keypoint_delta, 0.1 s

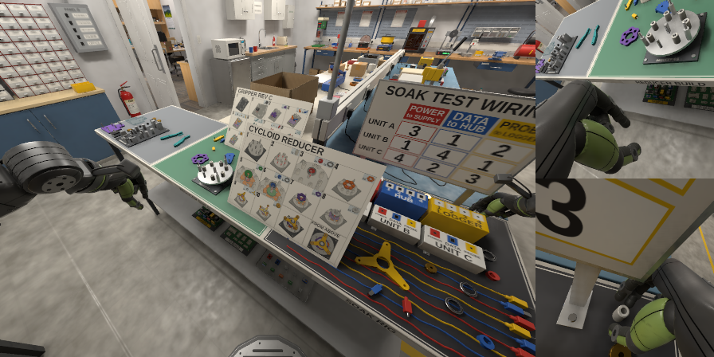R 718 499 382, -16 97 17, 73 0 68, 27, tips 14 26 125, 24 68 126, 6 68 125, -10 40 66, -22 39 60. L -345 366 328, 0 100 1, 13 1 -99, 12, tips 15 -28 125, 15 -66 126, 6 -44 74, -10 -40 66, -21 -39 59. Base. Head 0 41. Camera 1397, 0 66 75, 100 0 0

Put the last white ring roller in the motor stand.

R500500500510499508491499491t501507500i500493500m500495500r500500500l500500500 L500500500500500504501500495t500500500i500500500m500500499r500500500l500500500 B500500500 E501500
